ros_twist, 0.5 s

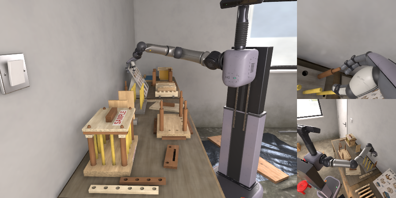R 440 -608 279, -1 1 -100, 31 -95 -1, 33, tips 13 16 105, 20 63 106, 6 62 106, -9 34 55. Base. Camera 1240 573 483, -61 -74 -28, -77 64 -2

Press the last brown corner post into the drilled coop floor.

twist: {linear: {x: 0.004, y: -0.112, z: -0.150}, angular: {x: 0.01, y: -0.02, z: 0.00}}
gripper: {position: 0.033}
thumb: {thumb_x: 0.000, thumb_y: 0.000, thumb_z: 0.000}
index: {index_x: 0.000, index_y: 0.000, index_z: 0.000}
middle: {middle_x: -0.002, middle_y: -0.001, middle_z: 0.000}
ring: {ring_x: 0.000, ring_y: 0.000, ring_z: 0.000}
cmd_vel: {linear: {x: 0.000, y: 0.000}, angular: {z: 0.000}}
